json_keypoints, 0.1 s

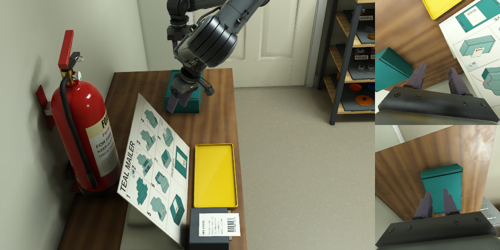R 444 -120 158, -1 18 -98, -100 -6 0, 28. L 390 228 164, 38 2 -92, 49 84 23, 56. Base. Camera 99 1301 1025, 18 -74 -65, -98 -18 -7
{"right": {"points": [445.7, -140.6, 276.5, 468.2, -118.1, 158.3, 420.0, -121.0, 158.4]}, "left": {"points": [343.6, 225.5, 275.1, 408.6, 260.3, 173.0, 370.9, 196.5, 155.7]}, "base": [0.0, 0.0, 0.000]}

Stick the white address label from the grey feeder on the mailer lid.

{"right": {"points": [445.3, -140.5, 276.1, 468.2, -118.2, 157.9, 419.9, -121.1, 157.9]}, "left": {"points": [295.7, 274.4, 269.7, 369.2, 311.1, 174.2, 327.3, 252.5, 149.8]}, "base": [0.0, 0.1, 0.000]}
